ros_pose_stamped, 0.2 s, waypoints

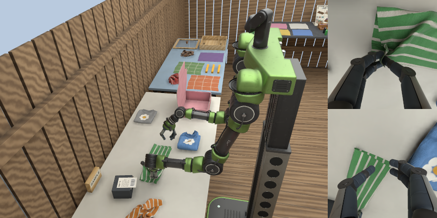R 549 -191 83, 14 0 -99, -88 -47 -12, 32, tips 0 -25 145, 12 24 147, -12 24 147. L 556 132 43, 7 -5 -100, 7 -100 6, 0, tips 0 5 145, 12 -5 147, -12 -2 146. Base. Camera 152 1161 1299, 24 -79 -56, -97 -24 -7
right_pose: {position: {x: 0.5494, y: -0.1913, z: 0.0825}, orientation: {x: -0.854, y: 0.515, z: -0.061, w: 0.036}}
right_gripper: {position: 0.0317}
right_thumb: {thumb_x: 0.0000, thumb_y: -0.0251, thumb_z: 0.1455}
right_index: {index_x: 0.0115, index_y: 0.0239, index_z: 0.1469}
right_middle: {middle_x: -0.0115, middle_y: 0.0236, middle_z: 0.1468}
left_pose: {position: {x: 0.5561, y: 0.1325, z: 0.0430}, orientation: {x: 0.998, y: 0.037, z: 0.033, w: 0.028}}
left_gripper: {position: 0.0000}
left_thumb: {thumb_x: 0.0000, thumb_y: 0.0050, thumb_z: 0.1452}
left_index: {index_x: 0.0115, index_y: -0.0048, index_z: 0.1473}
left_middle: {middle_x: -0.0115, middle_y: -0.0018, middle_z: 0.1460}
base: {forward: 0.0000, left: 0.0000, turn_left: 0.000}

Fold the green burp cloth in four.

right_pose: {position: {x: 0.5494, y: -0.1914, z: 0.0825}, orientation: {x: -0.854, y: 0.515, z: -0.061, w: 0.036}}
right_gripper: {position: 0.0320}
right_thumb: {thumb_x: 0.0000, thumb_y: -0.0250, thumb_z: 0.1455}
right_index: {index_x: 0.0115, index_y: 0.0238, index_z: 0.1470}
right_middle: {middle_x: -0.0115, middle_y: 0.0243, middle_z: 0.1471}
left_pose: {position: {x: 0.5644, y: 0.1277, z: 0.0634}, orientation: {x: 0.996, y: 0.064, z: 0.042, w: 0.055}}
left_thumb: {thumb_x: 0.0000, thumb_y: -0.0203, thumb_z: 0.1295}
left_index: {index_x: 0.0115, index_y: 0.0170, index_z: 0.1358}
left_middle: {middle_x: -0.0115, middle_y: 0.0166, middle_z: 0.1355}
base: {forward: 0.0000, left: -0.0001, turn_left: 0.000}
